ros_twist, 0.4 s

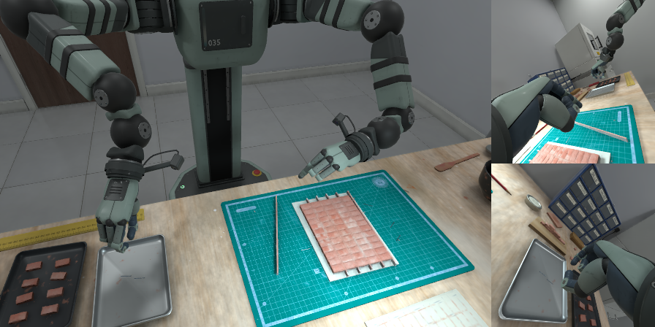R 620 -303 82, 29 -11 -95, 89 -32 31, 6, tips 14 26 90, 15 52 92, 5 36 62, -8 34 55. L 565 55 111, -6 -74 -67, -52 60 -61, 0, tips 18 -38 67, 15 -40 104, 5 -37 63, -9 -34 56. Camera 965 -196 544, -71 22 -66, 28 96 2

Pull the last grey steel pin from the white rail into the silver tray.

right_twist: {linear: {x: -0.046, y: -0.015, z: 0.037}, angular: {x: -0.08, y: -0.23, z: 0.00}}
right_gripper: {position: 0.006}
right_thumb: {thumb_x: 0.000, thumb_y: 0.000, thumb_z: 0.000}
right_index: {index_x: 0.000, index_y: 0.000, index_z: 0.000}
right_middle: {middle_x: 0.000, middle_y: 0.000, middle_z: 0.000}
right_ring: {ring_x: 0.000, ring_y: 0.000, ring_z: 0.000}
left_twist: {linear: {x: 0.000, y: 0.000, z: 0.000}, angular: {x: 0.00, y: 0.00, z: 0.00}}
left_gripper: {position: 0.000}
left_thumb: {thumb_x: 0.000, thumb_y: 0.000, thumb_z: 0.000}
left_index: {index_x: 0.000, index_y: 0.000, index_z: 0.000}
left_middle: {middle_x: 0.000, middle_y: 0.000, middle_z: 0.000}
left_ring: {ring_x: 0.000, ring_y: 0.000, ring_z: 0.000}
